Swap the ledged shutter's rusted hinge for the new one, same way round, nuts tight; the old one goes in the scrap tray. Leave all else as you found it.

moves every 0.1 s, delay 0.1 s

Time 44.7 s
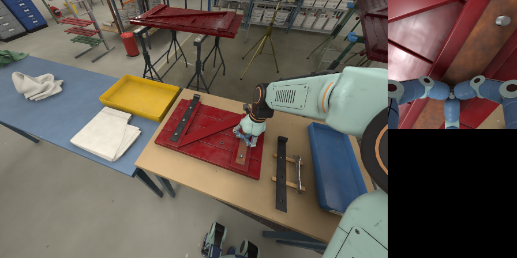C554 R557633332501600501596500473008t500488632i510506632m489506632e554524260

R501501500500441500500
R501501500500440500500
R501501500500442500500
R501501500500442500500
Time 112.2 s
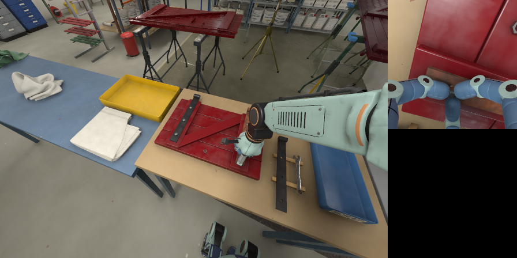C554 R549633311501600500544499590008t500487632i510505633m490506632e551515246

R501500499500444500500
R501500499500445500500
R501500499499445501500
R501500499499444501500
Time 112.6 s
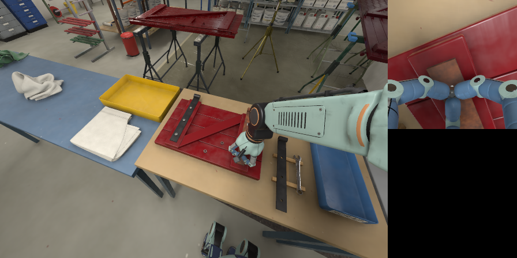C554 R549633311500600500453500588008t500488632i510506633m491506632e552515246

R501500499500445500500
R501500499500444500500
R501500499500444501500
R502500499500444501500
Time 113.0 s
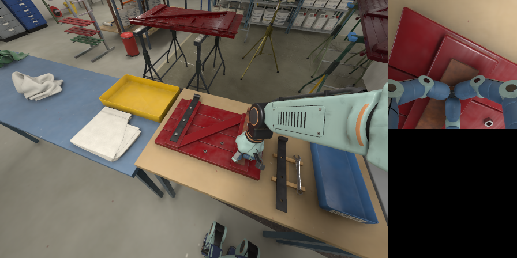C554 R549633311501600500406501533008t500488632i510506633m490506632e552515246

R502500499500445500500
R501500500500445500500
R501500500500444501500
R501500500500445501500
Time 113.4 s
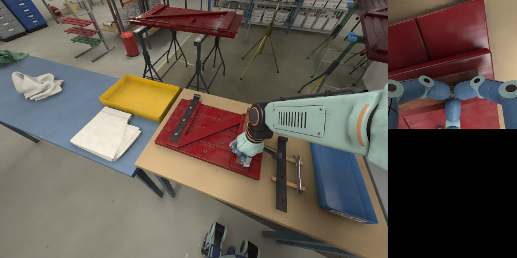C554 R549633311501600500413500451008t500488632i510506633m490507632e552515245

R501500500500444500500
R501500500500448500500
R501499500500468500500t500506497i489494491
R501497500500489500500
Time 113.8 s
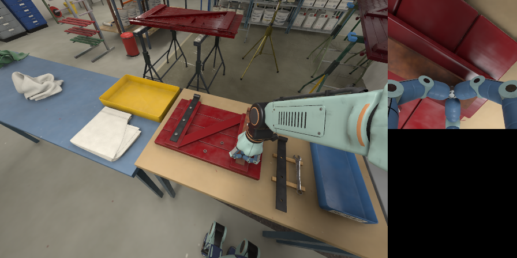C554 R549633311501600500483500401008t500488632i510506633m490506632e551515245

R500495500
R500492500
R499487500500502500500
R498483501501506501500
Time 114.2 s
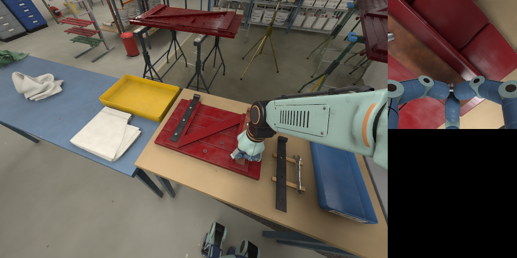C554 R549630311501600500487500401008t500487632i509505632m490506632e551514244

R493486501503519501500
R488492502504533501500
R484495502504541502500
R482496502505545503500
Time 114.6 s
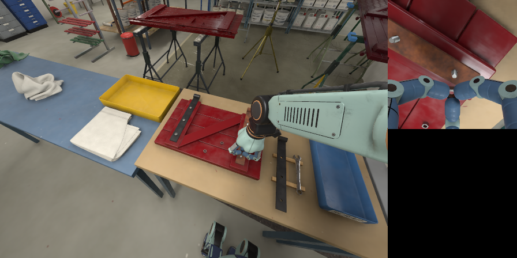C554 R546625311500600504459504409008t500487632i509505632m490506632e551512240

R482497502505548504500
R482497503504548504500
R482499503501548504500
R482502503498547504500
